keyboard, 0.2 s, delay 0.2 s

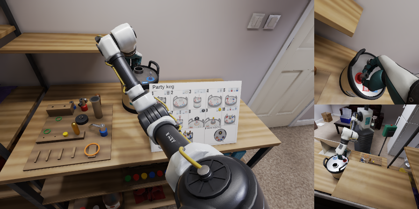R -107 375 661, -1 100 0, 11 1 99, 14, tips 14 32 124, 23 61 125, 6 61 125, -10 42 56, -22 42 51. Base. Head -56 38. Camera 609, 5 65 76, 100 -7 0

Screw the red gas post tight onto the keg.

> e17 x14
